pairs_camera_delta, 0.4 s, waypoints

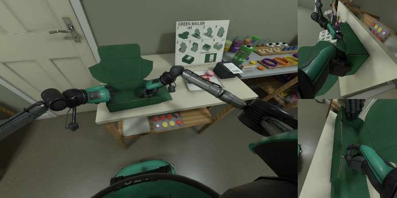R 11 -11 601, -8 64 77, -98 -17 5, 0, tips 33 78 95, 30 112 121, 5 40 64, -10 38 59, -22 37 55. L -215 -6 521, -11 -1 99, -97 20 -10, 6, tips 14 -36 125, 21 -57 124, 4 -56 125, -12 -57 122, -27 -54 109. Base. Head -11 45. Camera 477, 3 -61 -79

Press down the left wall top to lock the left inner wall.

R: position x=+2 y=+3 z=+1 rotation rx=-0.2 ry=+0.4 rz=-0.2 thumb thumb_x=-1 thumb_y=-1 thumb_z=+0 index index_x=-1 index_y=-8 index_z=+2 middle middle_x=+0 middle_y=-1 middle_z=+0 ring ring_x=+0 ring_y=+0 ring_z=+0 little little_x=+0 little_y=+0 little_z=+0 | L: position x=+0 y=-1 z=+0 rotation rx=+0.1 ry=+0.2 rz=-0.1 grip=-6 thumb thumb_x=+0 thumb_y=-1 thumb_z=-1 index index_x=+0 index_y=+0 index_z=+0 middle middle_x=+0 middle_y=+0 middle_z=-1 ring ring_x=+0 ring_y=+0 ring_z=+0 little little_x=+0 little_y=+0 little_z=+0 | base forward=+0 left=+0 turn_left=-0.1 | head pan=+1.0 tilt=+0.0
